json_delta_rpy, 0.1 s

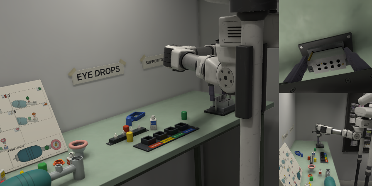R 640 -459 66, -1 1 -100, 0 -100 -1, 89. Base. Camera -300 870 485, 73 -64 -23, -67 -74 -8

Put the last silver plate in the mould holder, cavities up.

{"arm": {"position": {"x": -0.1, "y": 0.0, "z": -2.4}, "grip": 0.71}}
